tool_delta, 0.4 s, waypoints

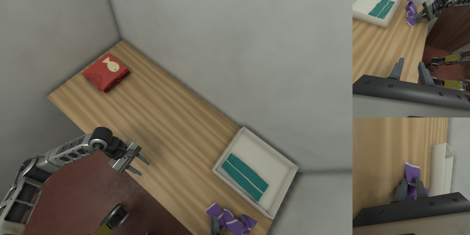R 244 845 -197, 24 62 75, 20 -78 59, 22. L -85 675 31, 58 70 -40, -57 1 -82, 38. Base. Camera 1653, 7 94 35, 100 -8 0

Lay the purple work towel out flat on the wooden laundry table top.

R501495501500500500490 L499500500500499499500 B501500500
